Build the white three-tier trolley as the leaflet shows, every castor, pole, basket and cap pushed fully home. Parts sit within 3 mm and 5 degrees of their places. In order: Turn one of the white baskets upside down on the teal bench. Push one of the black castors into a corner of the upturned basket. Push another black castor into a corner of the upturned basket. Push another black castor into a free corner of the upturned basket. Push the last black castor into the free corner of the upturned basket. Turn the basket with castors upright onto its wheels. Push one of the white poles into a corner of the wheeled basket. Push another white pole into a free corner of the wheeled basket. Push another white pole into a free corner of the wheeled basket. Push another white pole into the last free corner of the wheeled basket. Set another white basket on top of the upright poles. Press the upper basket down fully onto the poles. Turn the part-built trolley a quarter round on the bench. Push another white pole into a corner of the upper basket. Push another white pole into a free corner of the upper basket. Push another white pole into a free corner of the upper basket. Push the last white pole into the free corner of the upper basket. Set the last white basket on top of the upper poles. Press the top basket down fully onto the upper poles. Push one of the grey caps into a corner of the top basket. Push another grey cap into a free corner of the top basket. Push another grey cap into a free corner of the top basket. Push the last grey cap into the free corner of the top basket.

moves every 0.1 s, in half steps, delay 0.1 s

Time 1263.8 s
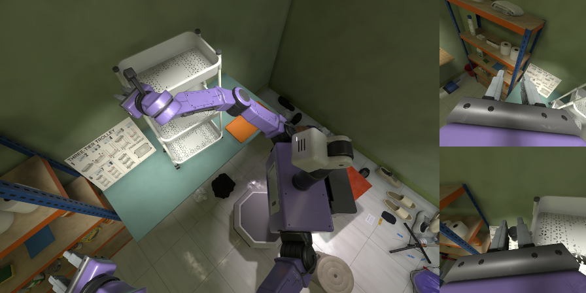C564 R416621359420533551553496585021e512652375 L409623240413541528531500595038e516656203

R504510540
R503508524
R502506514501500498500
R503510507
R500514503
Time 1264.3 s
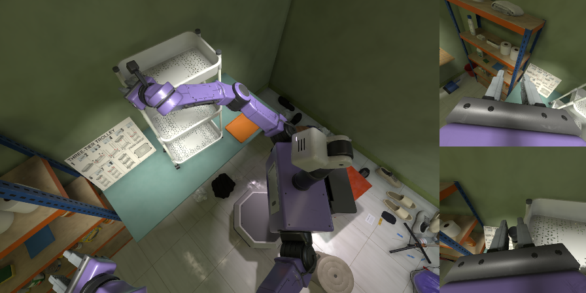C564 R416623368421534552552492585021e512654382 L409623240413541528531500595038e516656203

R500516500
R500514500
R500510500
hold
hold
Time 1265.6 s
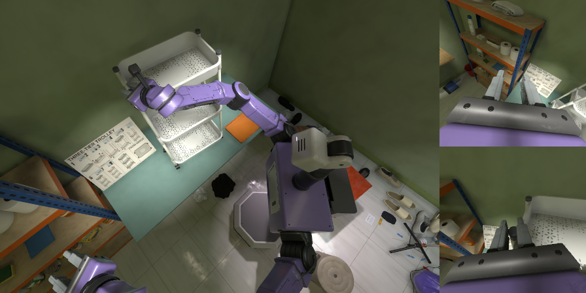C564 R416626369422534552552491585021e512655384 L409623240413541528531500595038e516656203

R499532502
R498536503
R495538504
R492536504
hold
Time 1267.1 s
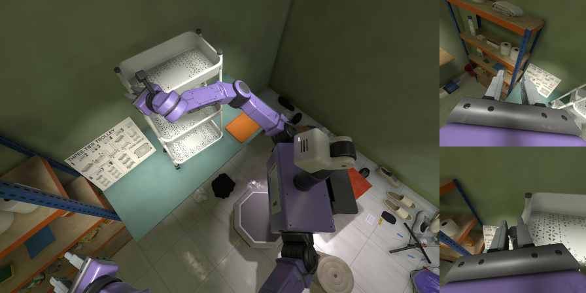C564 R418630368421531552552492585021e512658389 L410623239413541528531500595038e516656203

hold
hold
R484528506
R487524505
R490516503
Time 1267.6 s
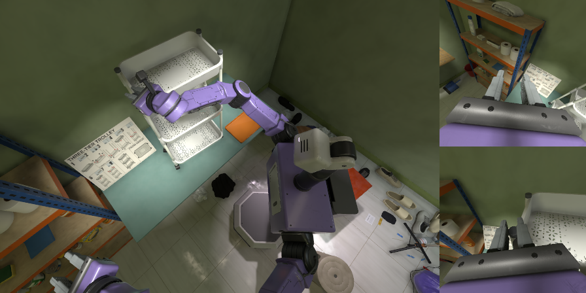C564 R418630368421531552552492585021e512658389 L410623239413541528531500595038e516656203

R496510502
R497506500
R500502500
hold
hold
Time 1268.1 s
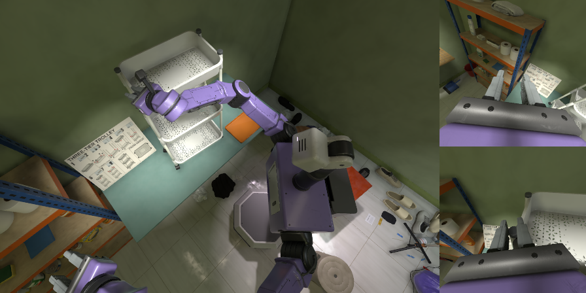C564 R418630368421533552552492585021e513657389 L409623240413541528531500595038e516656203

hold
hold
hold
hold
R500502500500500500517
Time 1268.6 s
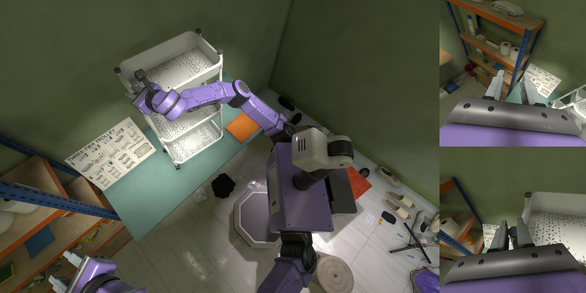C564 R419630368421534552552491585021e513657388 L409623240413541528531500595038e516656203

hold
hold
hold
hold
R503498500
R507496497
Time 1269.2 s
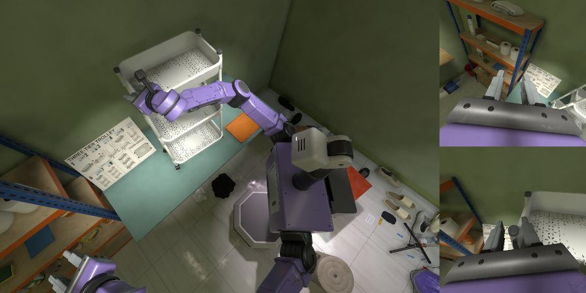C564 R418630368421534552552491585038e513657388 L409623240413541528531500595038e516656203

R521486488
R540474474
R550464467e509480487
R554462465e509480484
R542470471
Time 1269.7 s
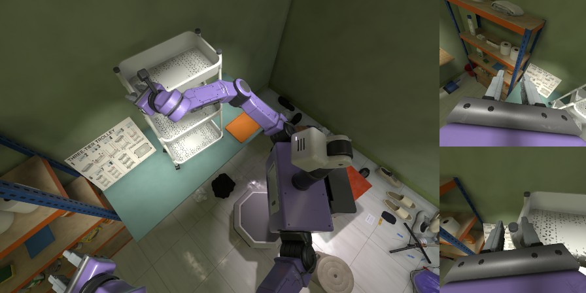C564 R423627365421534552552491585038e514655388 L409623240413541528531500595038e516656203

hold
hold
hold
hold
hold
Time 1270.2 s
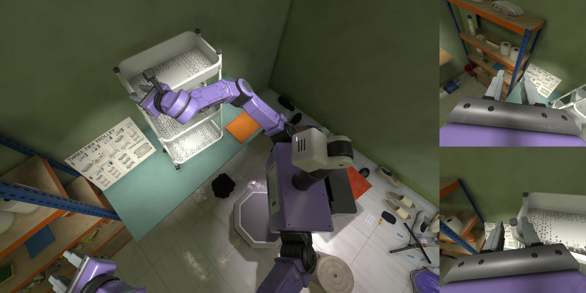C564 R428623362421534552552491585038e515653386 L409623240413541528531500595038e516657204

R507500493500496497500
R517500483498490496500
R533500467496480492500
R546502452494470488500
R560504439493462485500
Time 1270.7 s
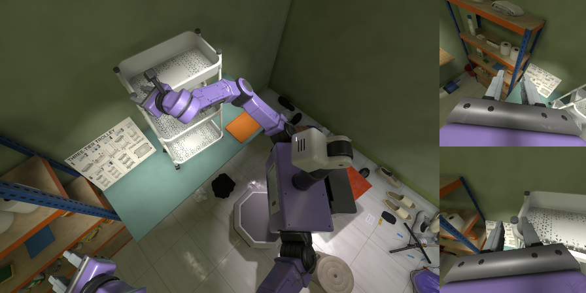C564 R429624360420535549549491587038e515653387 L409623240413541528531500595038e516657204

R567506432493458483500e513498526
R571506428493456483500e513502526
R571508428493454483500e509502521
R569510426492452484500e509502521
R571510428492452484500e509504519
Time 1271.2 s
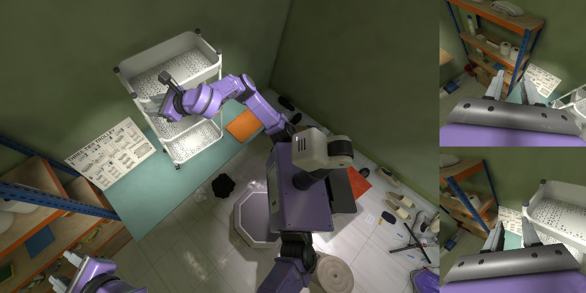C564 R440624349415544528527491596038e518652392 L409623240413541528531500595038e516656203

R572510426492452484500
R574510427492452484500
R571510430492454484500
R566510434492458487500
R554510448492468490500
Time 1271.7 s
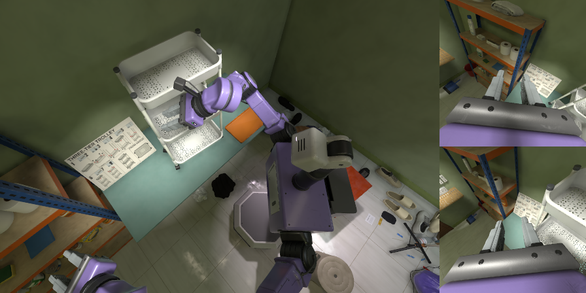C564 R455626334416554496493496600038e520653395 L409623240413541528531500595038e516657204

R540506460496476492500
R525504476496486495500
hold
hold
hold
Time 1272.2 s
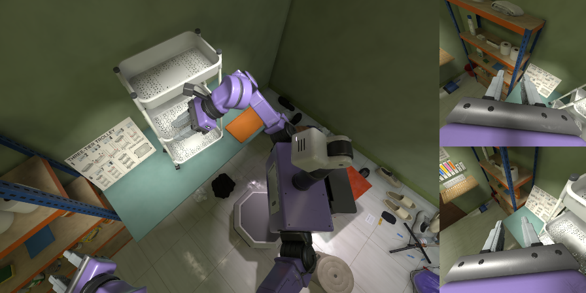C564 R462627327420557481477500597038e520653396 L409623240413541528531500595038e516657204

hold
hold
B500500493
B500500480
R500500503 L500500503 B500500463
L499500509 B500500449
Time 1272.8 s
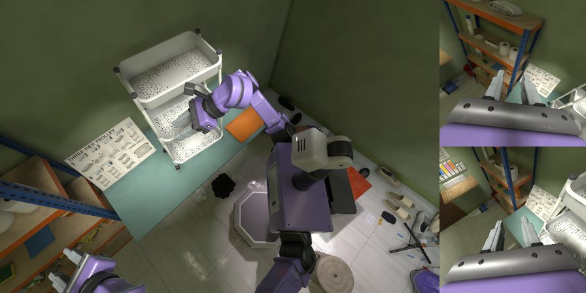C564 R463627328420557482479500598038e522653398 L408623243414541530533500595038e514657205

R500500510 B500500437
R501500508 B500500428
Re494504501 L501498506 B500500422
R503500502 B500500419
R503500500 L502498501 B500500420
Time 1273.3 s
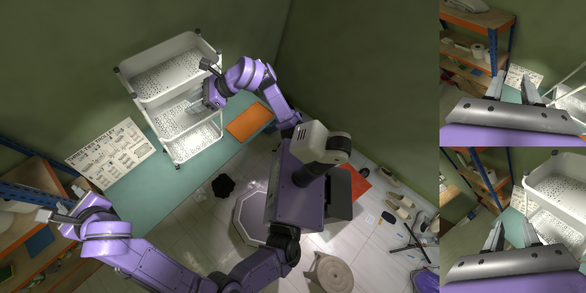C564 R472628354418557500500500600038e544653409 L399623283422541547552500585038e495656222

B500500424
B500500431
L501500498 B500500441
L501500496 B500500454
L500500493 B500500469
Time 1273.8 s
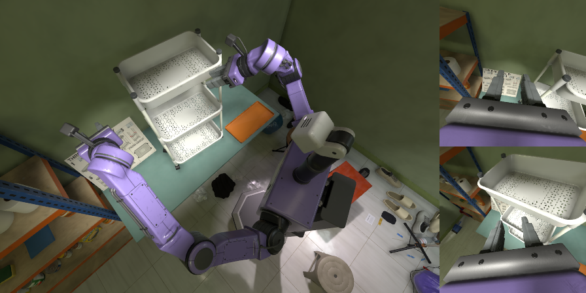C564 R489628381421557520525501597038e572654415 L401623330436541565572500570038e478656247

R497500493 L499500492 B500500485
R496500492 L497500490
hold
hold
hold
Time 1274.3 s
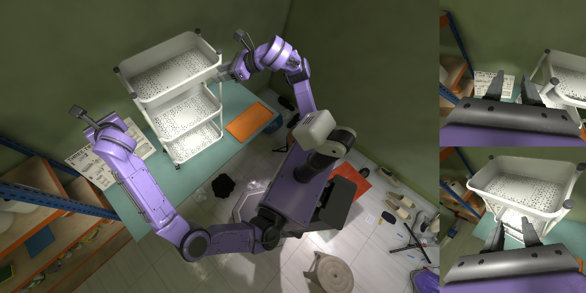C564 R493628385422557525530500595038e578654416 L402623339440541569575500566038e475656252

hold
R499498512500500500462
R494496525499502502500
R484492555498508503500
R476488586497516505500
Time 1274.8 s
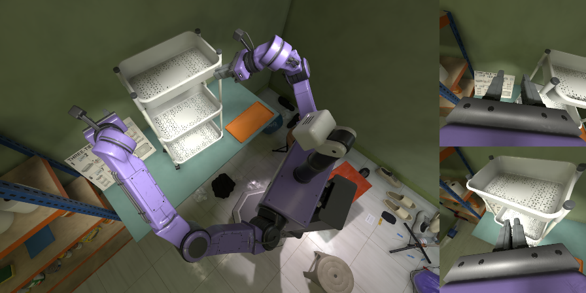C564 R493627386422557525530500595000e578654416 L402623339440541569575500566038e475656252

R469486617495524507500e492518511
R464484638496530509500e489520509
R460484650500532510500e485518507
R458484654502536511500e482516502
R456482653506536509500e476510495
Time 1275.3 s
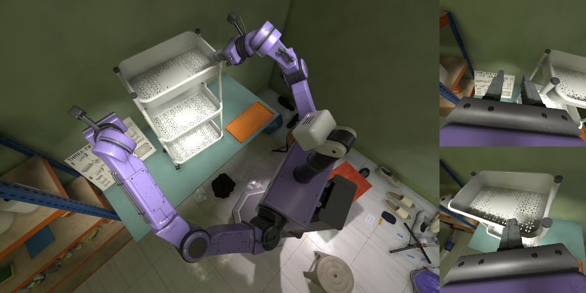C564 R487625406424555534543504590000e577657417 L402623339440541569575500566038e475656252

R456482653508538510500e471504489
R456480650511538508500e465498480
R457478648514538508500e460492470
R456476638515534506500e454486461
R460474623514528505500e453482452
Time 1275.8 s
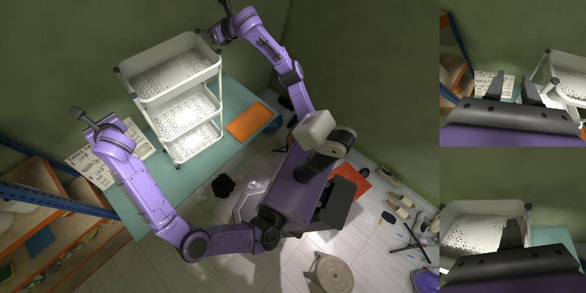C564 R479622432430550551561504579000e571657415 L402623339440541569575500566038e475656252

R466478593511520505500e459480454
R477482564e469484461
R486488537506506502500e481490475
hold
hold
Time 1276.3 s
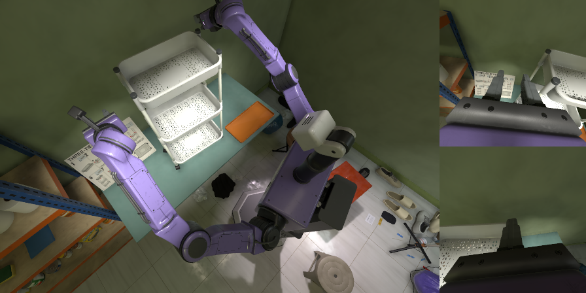C564 R472618452438545564572501569000e564654407 L402623339440541569575500566038e475657252

hold
hold
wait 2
R498508499
R497516500
R494530501
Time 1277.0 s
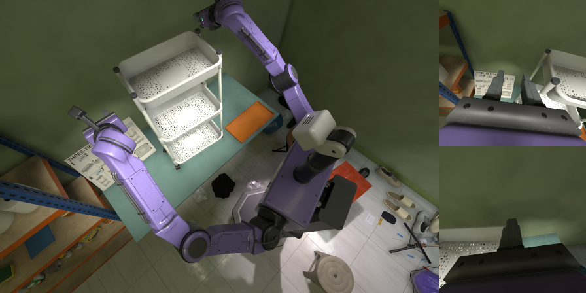C564 R472618453438544565573500569000e563654406 L402623339440541569575500566038e475656252

R493540503
R493546503
R493544503
R496538502
R497532500
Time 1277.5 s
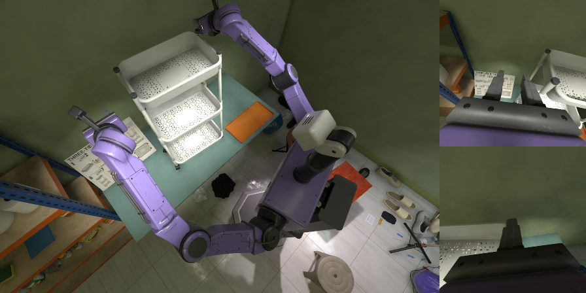C564 R471623454438544565573500569000e565658412 L402623339440541569575500566038e475656252

R497528500
R499530502
R495532507
R492534511
R490532515
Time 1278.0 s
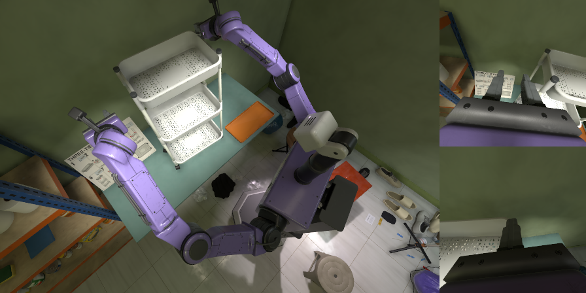C564 R472627452438542566573500569000e568660415 L403623337440541569575500566038e475656252

hold
hold
hold
hold
hold
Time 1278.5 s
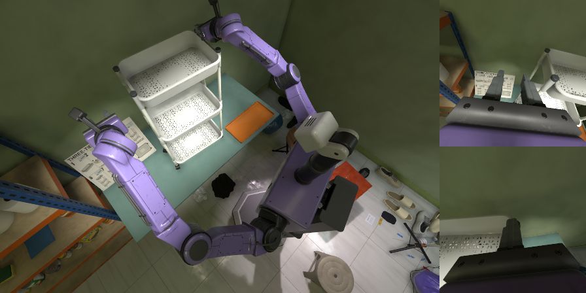C564 R471630452438543566573500569000e568662416 L403623337440541569575500566038e475657252

R499506502498500499500
hold
hold
hold
R497498505e490500493
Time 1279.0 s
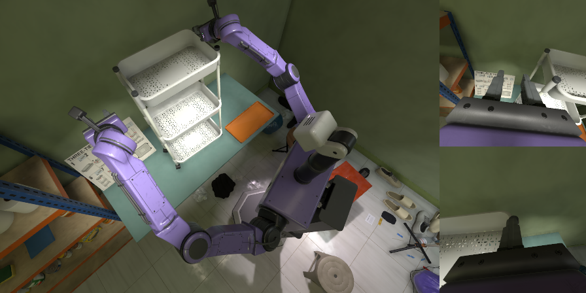C564 R471631453438543566573500569000e568662416 L403623338440541569575500566038e475656252

R500488500498500499540e488496489
R506472492498500499540
R515458482500500500540
R531450466500500500510
R542450454
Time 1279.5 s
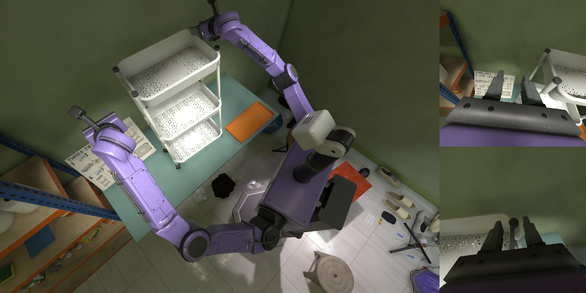C564 R471628453438544565573500569043e567661414 L402623339440541569575500566038e475656252

R545460453
R539468462
hold
R512490489
hold
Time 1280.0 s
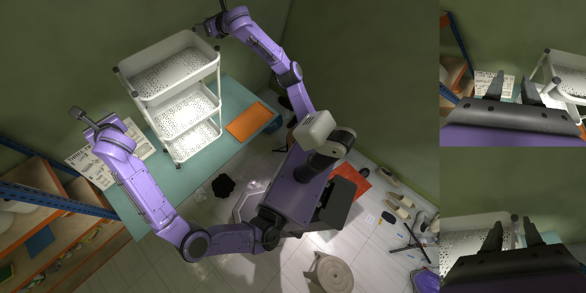C564 R478620446438544565573500569044e570657414 L403623339440541569575500566038e475656252

hold
hold
R501500498
hold
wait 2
R500484500e488496489 L500500500500500500540
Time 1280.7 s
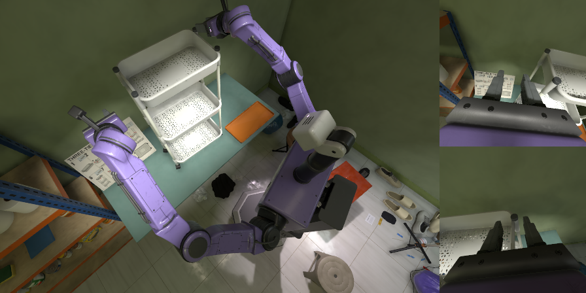C564 R479620445438544565573500569044e571657414 L402623339440541569575500566038e475656252

R500470500500500500540 L500500500500500500540
R500458500500500500540 L500500500500500500538
R501458498500500500535
R501462498
R501468498
